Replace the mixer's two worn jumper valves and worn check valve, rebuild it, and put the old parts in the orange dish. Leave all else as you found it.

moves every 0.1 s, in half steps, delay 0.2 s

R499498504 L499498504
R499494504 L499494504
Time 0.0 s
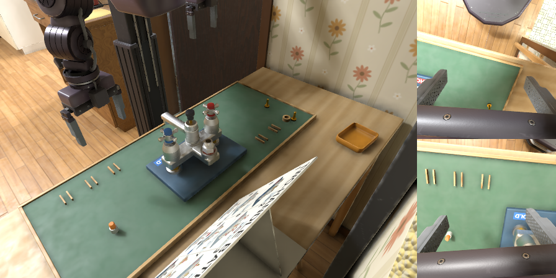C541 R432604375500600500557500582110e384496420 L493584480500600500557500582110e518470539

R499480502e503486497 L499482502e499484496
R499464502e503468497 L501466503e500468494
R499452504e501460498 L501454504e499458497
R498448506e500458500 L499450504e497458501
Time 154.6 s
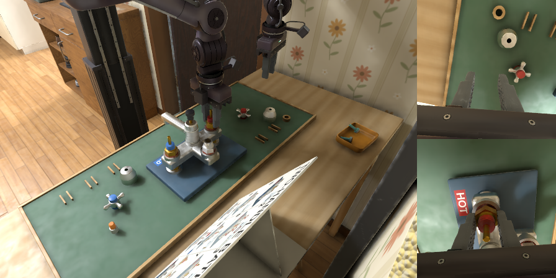C541 R498621402500600500562500421030e437515380 L545610448500600500442500419032e542507515

R496496501500608500500
R496496501500608500500
R496496501498608499500
R496496501498608499500
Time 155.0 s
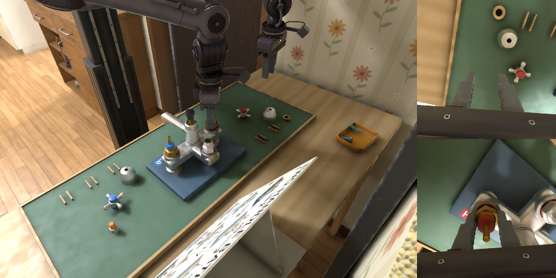C541 R498621401500600500483500401030e434523379 L545610449500600500442500419032e542507515

R496496501500608500500
R497496501500608500500e502508507
R497496501500608500500e509490505
R497496501500606500500e507494505
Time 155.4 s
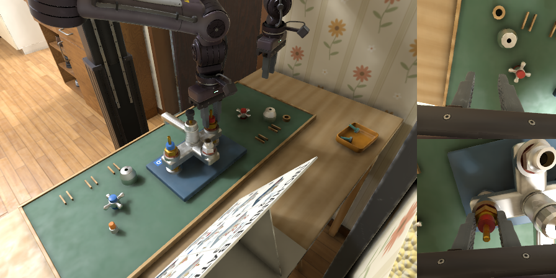C541 R498622401500600500416500447030e431529379 L545610449500600500442500419032e542507515

R497496501500608500500e506502506
R497496501500608500500e504500506
R497496501500608500500e504502506
R497496501500608500500e507498505
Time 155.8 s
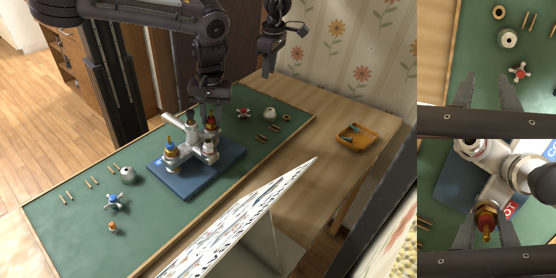C541 R498622401500600500404500527030e432529379 L545610449500600500442500419032e542507515

R497496501500608500500e505500504
R497496501500608500500e505498504
R497496501500608500500e508500507
R497496501500606500512e504502506
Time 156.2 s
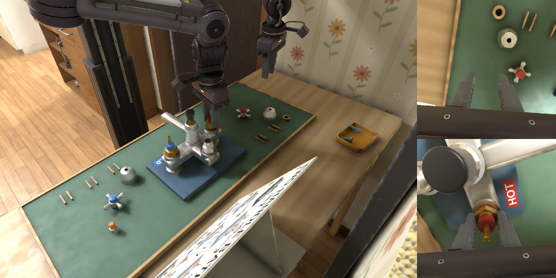C541 R498622401500600500455500589030e432529379 L545610449500600500442500419032e542507515

R497496501500586500500e505498504
R497494501500562500500e509496505
R497496501500534500500
hold
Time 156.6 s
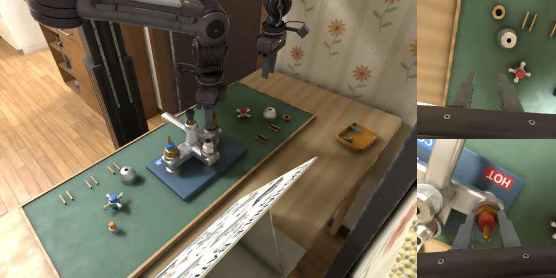C541 R498622402500600500529500596031e432529379 L545610449500600500442500419032e542507515

hold
R496498499
R496498499500500500500
hold
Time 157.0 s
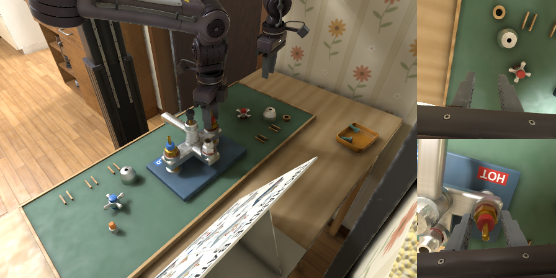C541 R498621402500600500543500590042e432529379 L545610449500600500442500419032e542507515

hold
R496498501500456500500
R496498501500412500500
R497498501500398500500e517470506
R497498501500396500500
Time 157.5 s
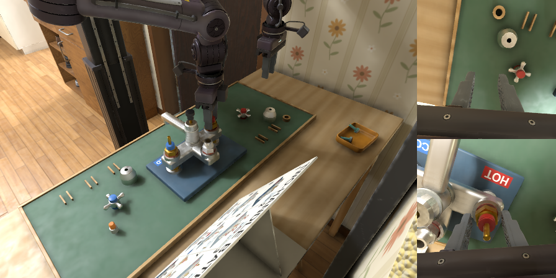C541 R498621401500600500521500598042e432528379 L545610449500600500442500419032e542507515

R497498501500396500500
R497498501500398500500
R496498501500398500500e516468510
R496498499501398498500
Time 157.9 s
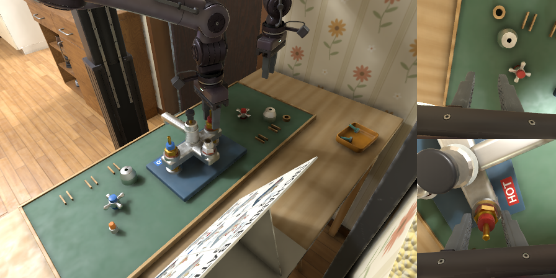C541 R498621402500600500445500583042e434522379 L545610449500600500442500419032e542507515

R498498499501398498500
R497498501500398500500
R497496501500398500500e517466517
R497498501500396500500e514480514
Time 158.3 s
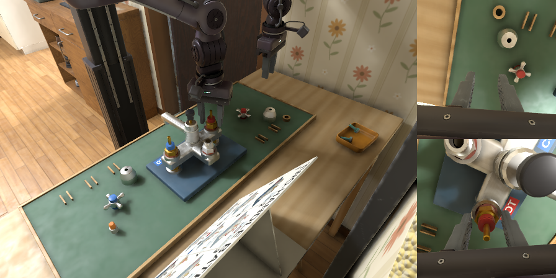C541 R498621401500600500404500529042e437515380 L545610449500600500442500419032e542507515

R496498501500398500500e506496506
R496498499500398500500e504498506
R496498499500398500500e502500505
R496498501500398500500e501504503
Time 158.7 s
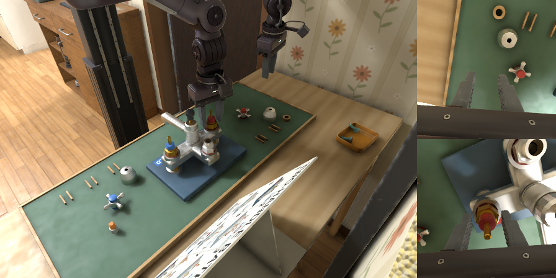C541 R498621402500600500418500443042e439510382 L545610449500600500442500419032e542507515

R497498501501398498500e501508498
R497498501501398498500e502504501
R496500501500396500500e504500506
R496500499500396500500e504500506
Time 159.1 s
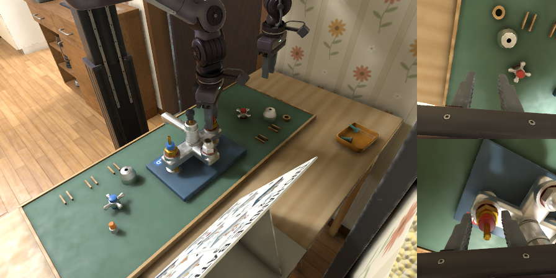C541 R498621402500600500483500401042e439510382 L545610449500600500442500419032e542507515

R497498501500398500500e503504503
R497496501500398500500e504508501
R496498501500398500500e502508501
R496498499500398500500e503502503
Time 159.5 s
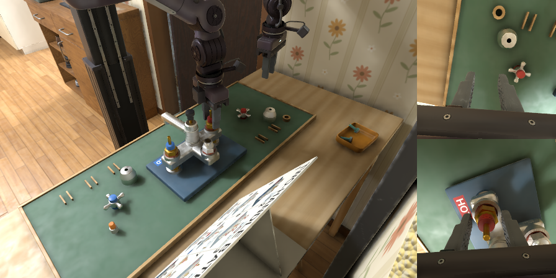C541 R498621402500600500559500419042e439509382 L545610449500600500442500419032e542507515

R497500501500396500500e508500507
R497500501500400500460
R498498499500418500500
R498496499500442500500
